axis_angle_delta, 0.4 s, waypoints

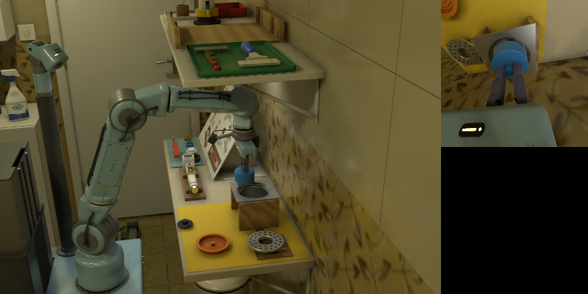R 515 -4 172, 0 0 -100, -2 100 0, 14. Camera 248 -1405 839, 13 91 -39, 99 -15 -3

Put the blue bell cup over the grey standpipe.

position: 2.6 -1.1 -3.1; rotation: 0.10 -0.83 0.56 0.1; gripper: 0.0
